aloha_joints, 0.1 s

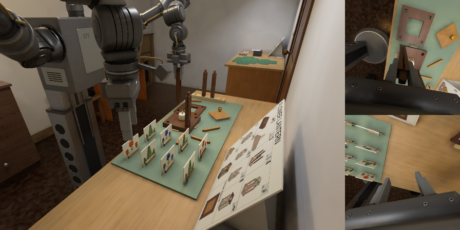R joints 132 47 -129 106 -77 25 -58, 492 -390 1086, 0 0 -100, 34 -94 0, 58. L joints 121 29 -116 126 -67 17 84, 434 206 1035, 0 1 -100, 98 -18 0, 22. Torso joints 744. Base. Camera 704 -717 1312, -28 84 -46, 95 31 -1
[2.120, 0.513, -2.019, 2.201, -1.173, 0.289, 1.460, 0.20, 2.306, 0.815, -2.252, 1.849, -1.337, 0.435, -1.008, 0.53, 0.744, 0.000, 0.000, 0.000]

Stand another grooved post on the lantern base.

[2.071, 0.358, -1.968, 2.180, -1.138, 0.265, 1.608, 0.00, 2.307, 0.816, -2.252, 1.848, -1.337, 0.436, -1.009, 0.53, 0.744, 0.000, 0.000, 0.000]
